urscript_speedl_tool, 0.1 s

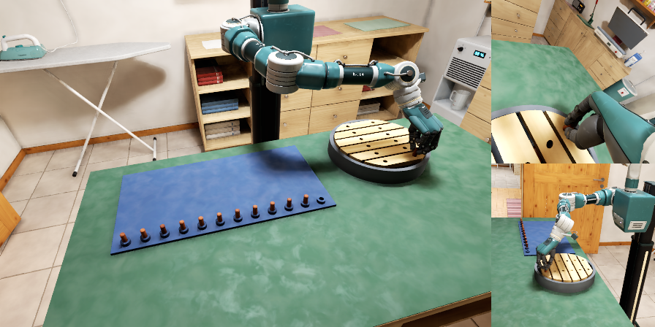R 495 496 696, 1 100 0, 64 -1 -77, 3, tips 15 34 124, 24 50 125, 6 55 126, -10 40 61, -21 40 55. Base. Camera 586, -2 61 79, 100 4 0

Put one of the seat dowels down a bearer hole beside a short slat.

speedl(in_tool([0.000, 0.000, 0.000, 0.00, 0.00, 0.00]), a=5)
rq_move(255)
set_thumb([0.000, 0.000, 0.000])
set_index([0.000, 0.000, 0.000])
set_middle([0.000, 0.000, 0.000])
set_ring([0.000, 0.000, 0.000])
set_little([0.000, 0.000, 0.000])
set_base([0.000, 0.000, 0.00])
